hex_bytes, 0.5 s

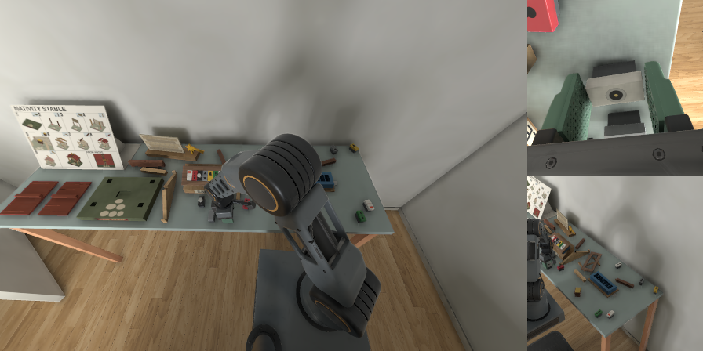R -141 656 309, 1 100 -1, 7 -1 -100, 49. Base. Head 4 52. Camera 690, 0 79 61, 100 0 0

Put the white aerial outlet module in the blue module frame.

7FE8027BF800800800A6B800800800800800
